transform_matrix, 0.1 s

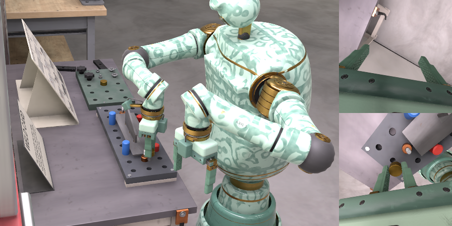R 412 105 96, 0 -1 -100, -52 -85 1, 27. L 391 400 195, -1 0 -100, -34 94 1, 110. Base. Camera 842 1433 965, -30 -83 -47, -95 31 6
right matrix: 0.853 -0.522 -0.002 0.412 -0.522 -0.853 -0.008 0.105 0.003 0.007 -1.000 0.096; gripper: 0.027
left matrix: -0.939 -0.343 -0.008 0.391 -0.343 0.939 0.003 0.400 0.007 0.005 -1.000 0.195; gripper: 0.110
base: 0.000 0.000 0.000

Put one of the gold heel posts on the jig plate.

right matrix: 0.862 -0.507 0.001 0.414 -0.507 -0.862 0.000 0.115 0.001 -0.001 -1.000 0.079; gripper: 0.017
left matrix: -0.939 -0.343 -0.009 0.390 -0.343 0.939 0.002 0.400 0.007 0.005 -1.000 0.196
